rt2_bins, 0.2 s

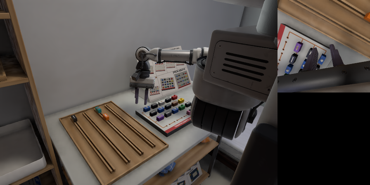R 656 -116 108, -13 15 -98, 75 66 0, 32. Base. Camera 96 345 522, 70 -56 -45, -61 -79 2

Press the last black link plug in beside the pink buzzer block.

0 147 159 127 128 128 156 181 128 128 128
